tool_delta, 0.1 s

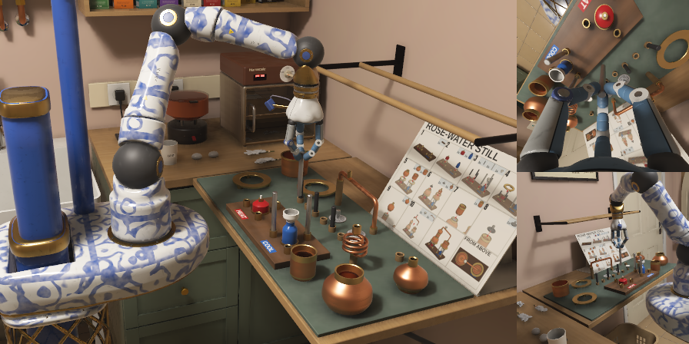R 122 497 1321, 0 100 1, 80 -1 60, 6, tips 0 -13 146, 9 5 146, -9 5 146. Base. Camera 708, 1 38 92, 100 -3 0

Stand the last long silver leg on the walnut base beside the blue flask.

R464461478501500500494t500512494i484491490m516491490 B500500500
